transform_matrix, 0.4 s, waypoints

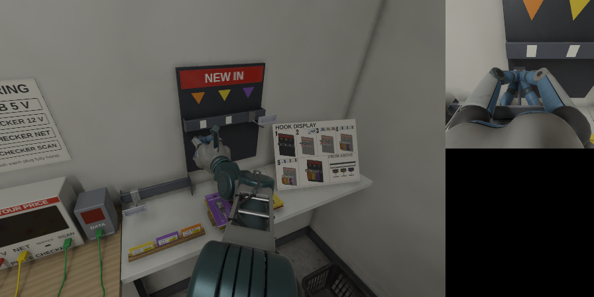R 622 242 288, 91 40 -7, 24 -67 -71, 0, tips 0 -10 157, 9 0 157, 0 8 158, -10 0 157. Base. Camera 30 164 608, 87 1 -50, 1 -100 0
matrix: 0.330 0.243 0.912 0.622 -0.627 -0.666 0.404 0.242 0.706 -0.705 -0.068 0.288; gripper: 0.000; thumb: 0.000 -0.010 0.157; index: 0.009 0.000 0.157; middle: 0.000 0.008 0.158; ring: -0.010 0.000 0.157
base: 0.000 0.000 0.000

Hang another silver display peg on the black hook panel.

matrix: 0.333 0.246 0.910 0.665 -0.629 -0.662 0.408 0.151 0.703 -0.708 -0.065 0.362; thumb: 0.000 0.003 0.150; index: -0.005 0.001 0.149; middle: 0.000 -0.011 0.145; ring: 0.004 0.001 0.149
